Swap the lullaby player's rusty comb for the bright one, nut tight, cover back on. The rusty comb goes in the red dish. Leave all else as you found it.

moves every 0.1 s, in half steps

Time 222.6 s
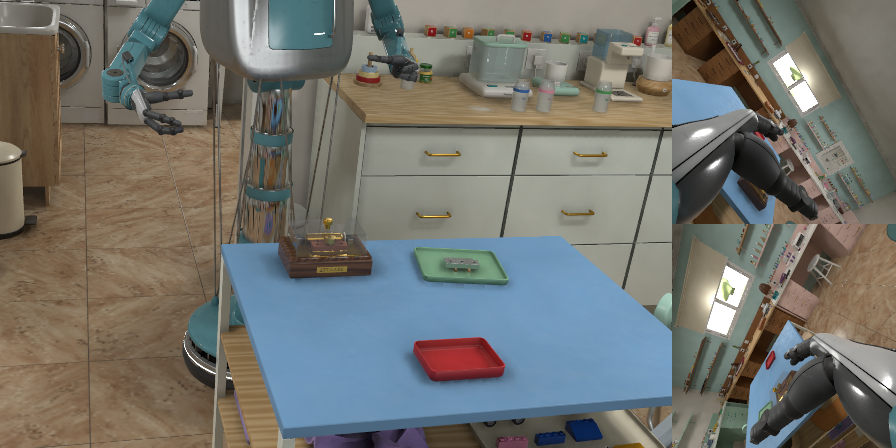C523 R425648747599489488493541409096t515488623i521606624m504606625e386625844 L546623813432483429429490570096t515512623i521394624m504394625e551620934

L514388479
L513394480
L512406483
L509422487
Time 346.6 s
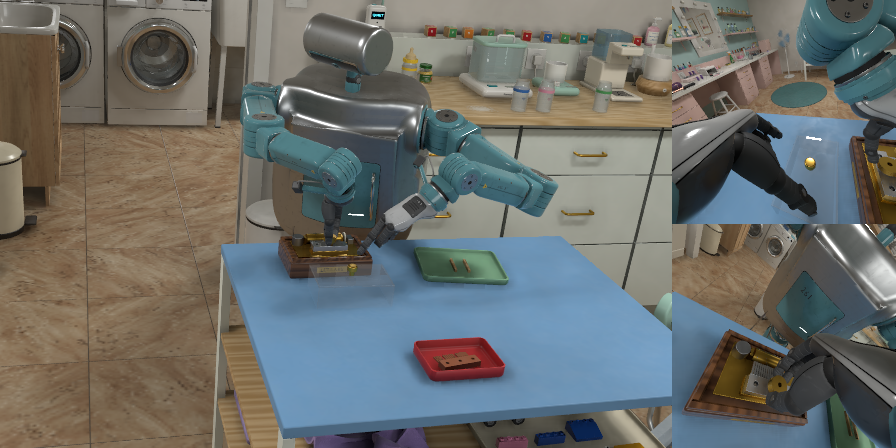C523 R516699700500600501512500599022t515526625i524562626m506563626e474654729 L540687667459587529559501580068t515509624i515397625m506456574e627669716

Rt501515496i499495498m500493497
R500500500500510500500
R500500500498552501500t500512497m500493497e443498497
R500500500498594501500
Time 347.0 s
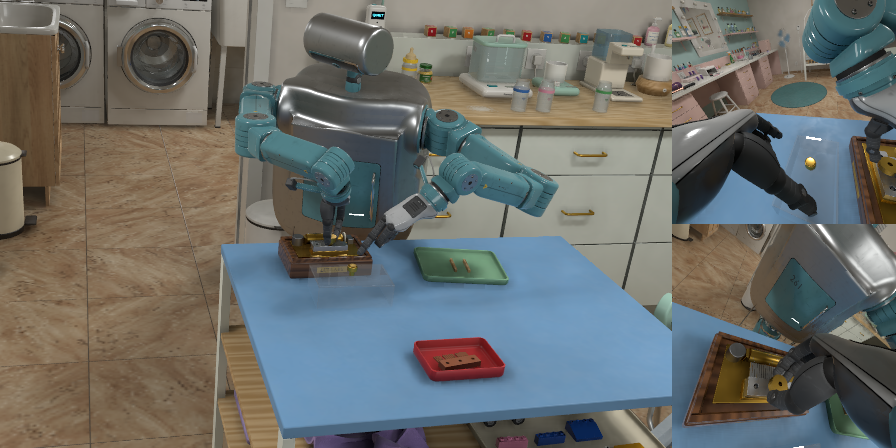C523 R516700700499600499537501593019t515528624i524562625m507563625e469654728 L540687667459586529559501580068t515509624i515397625m506456574e627669716

R500500500499612498500t501513497i498494498m499492498e372504508
R502500499501616497500t502514496m499491497
R501500497501618497500t503516496i498493498e380492529
R501500497499616498500
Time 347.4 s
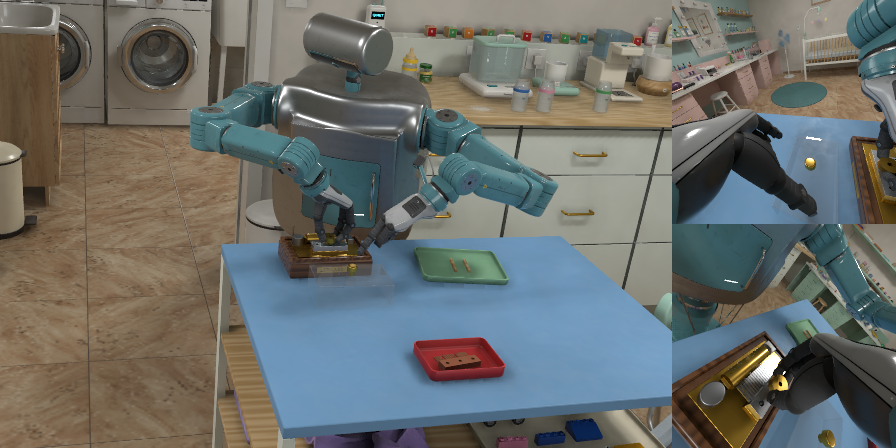C523 R516700700499600500594501534019t515528624i524562625m506563626e443654732 L540687667459586529559501580068t515509624i515397625m506456574e627669716

R501500497499610498500e419462534
R501500497498602496500i499492497e445436532
R499500498498590496500
R499500498501580497500e494418523
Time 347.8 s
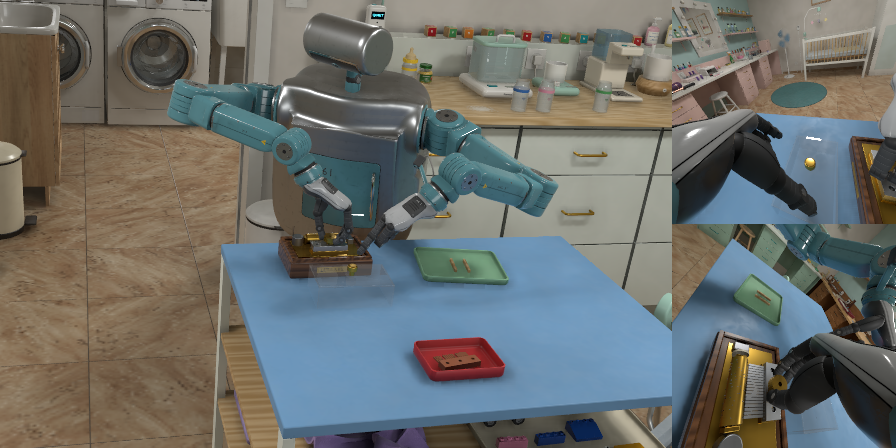C523 R516700700500600500593500464019t516528624i524562625m506562626e431642739 L540687667459586529559501580068t515509624i515397625m506456574e627669716

R499500498501574497500
R500500500500574500500e518448509
R500500500500576500500e511498495
R499500498499578498500e513524485
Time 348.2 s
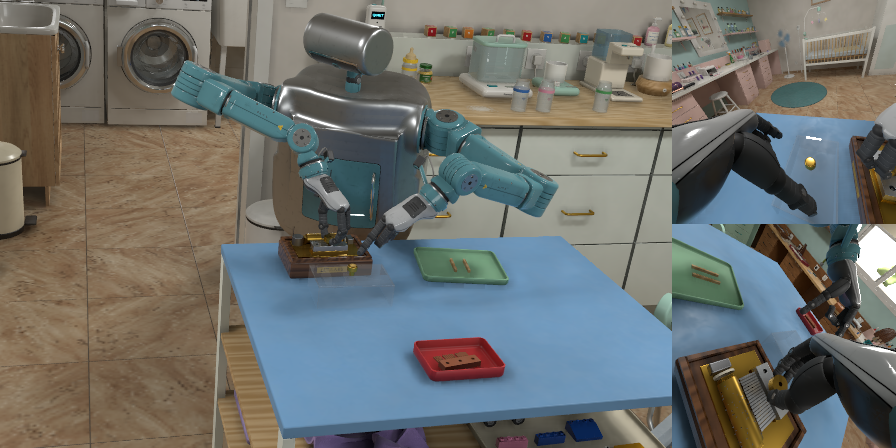C523 R516700700500600500561500421019t515528624i524562625m506562626e433632740 L540687667459586529559501580068t515509624i515397625m506456574e627669716

R499500498499588498500
R501500497500602500500
R501500497500614500500e590478475
R499500498499618498500
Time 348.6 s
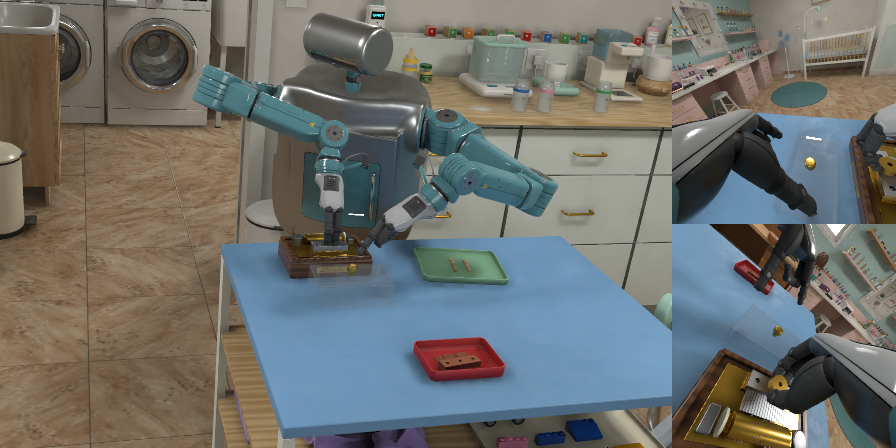C523 R516700699500600500490500401019t515528625i524561625m506562626e446632735 L540687667459587529560501580068t515509624i515397625m506456574e627669716

R499498498500618500500e600510477
R499498498500616500500t501517495e587554472
R499500498500592500500
R498500501500546500500
